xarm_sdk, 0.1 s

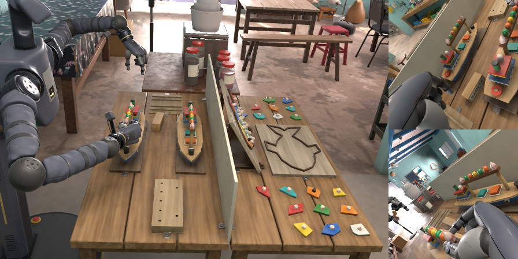R 405 -83 176, -25 95 -19, 97 26 1, 3, tips 16 36 124, 16 62 125, 7 45 64, -10 42 57, -22 42 52. L 435 313 243, 0 0 -100, -77 64 0, 47, tips 15 -4 124, 15 -89 125, 7 -43 74, -10 -40 66, -21 -39 59. Camera 467 -1463 914, 13 87 -48, 99 -11 6
right.set_servo_cartesian([404.6, -83.4, 175.8, 177.0, -79.0, 107.9])
right.set_gripper_position(25)
right.move_thumb(15.5, 35.6, 124.0)
right.move_index(15.6, 62.2, 125.3)
right.move_middle(6.6, 44.6, 63.6)
right.move_ring(-10.3, 42.4, 56.7)
right.move_little(-21.7, 41.6, 51.8)
left.set_servo_cartesian([434.8, 312.5, 242.6, 180.0, 0.2, -129.9])
left.set_gripper_position(416)
left.move_thumb(14.9, -4.1, 124.3)
left.move_index(15.1, -89.0, 125.3)
left.move_middle(6.6, -43.0, 74.3)
left.move_ring(-9.7, -40.0, 65.9)
left.move_little(-21.5, -39.3, 59.5)

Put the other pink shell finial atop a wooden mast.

right.set_servo_cartesian([404.8, -83.3, 173.6, 177.4, -79.0, 107.6])
right.set_gripper_position(0)
right.move_thumb(16.3, 42.0, 122.2)
right.move_index(15.9, 56.4, 123.2)
right.move_middle(6.6, 44.6, 63.5)
right.move_ring(-10.4, 42.7, 56.3)
right.move_little(-21.2, 41.6, 51.8)
left.set_servo_cartesian([434.8, 312.5, 242.5, 180.0, 0.2, -129.9])
left.set_gripper_position(411)
left.move_thumb(14.8, -4.2, 124.3)
left.move_index(15.2, -89.2, 125.2)
left.move_middle(6.6, -43.3, 73.9)
left.move_ring(-9.8, -40.6, 65.0)
left.move_little(-21.3, -39.2, 59.0)
